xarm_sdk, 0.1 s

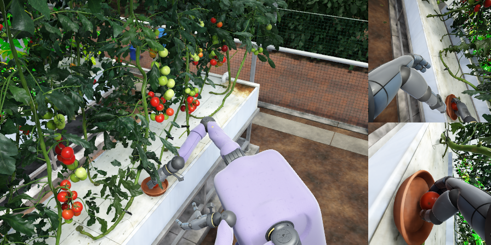R 535 -439 30, 23 -51 -83, 92 38 2, 31, tips 17 17 105, 26 64 107, 7 64 107. L 460 -45 190, 30 -94 -16, -78 -34 52, 83, tips 17 11 104, 26 -92 107, 7 -92 107. Camera 752 1021 1412, -21 -80 -56, -96 26 -1
right.set_servo_cartesian([535.2, -438.7, 30.1, 178.6, 34.1, 111.7])
right.set_gripper_position(322)
right.move_thumb(16.8, 17.2, 104.8)
right.move_index(26.3, 64.0, 107.0)
right.move_middle(7.2, 64.0, 107.0)
left.set_servo_cartesian([460.2, -45.0, 190.5, 107.5, -56.8, 3.0])
left.set_gripper_position(850)
left.move_thumb(16.7, 10.8, 104.2)
left.move_index(26.3, -91.8, 106.6)
left.move_middle(7.2, -91.8, 106.6)

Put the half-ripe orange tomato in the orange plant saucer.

right.set_servo_cartesian([535.2, -438.1, 27.8, 178.6, 34.1, 111.7])
right.set_gripper_position(170)
right.move_thumb(18.7, 37.5, 99.1)
right.move_index(26.3, 48.9, 102.0)
right.move_middle(7.2, 55.9, 105.0)
left.set_servo_cartesian([460.2, -44.9, 190.5, 107.5, -56.8, 3.1])
